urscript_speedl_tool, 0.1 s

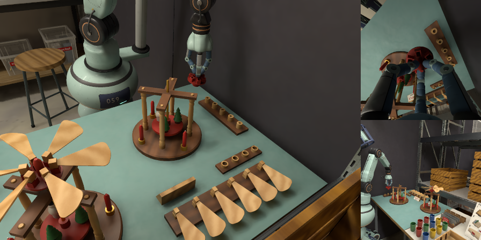R 84 444 861, 2 100 -1, 84 -2 -54, 10, tips 0 -12 146, 11 7 148, -11 7 147. Base. Camera 1432, 2 62 78, 100 -4 0

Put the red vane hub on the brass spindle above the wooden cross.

speedl(in_tool([-0.205, 0.050, -0.180, 0.01, -0.03, 0.38]), a=5)
rq_move(255)
set_thumb([0.000, 0.000, 0.000])
set_index([0.000, 0.000, 0.000])
set_middle([0.000, 0.000, 0.000])
set_base([0.000, 0.000, 0.00])
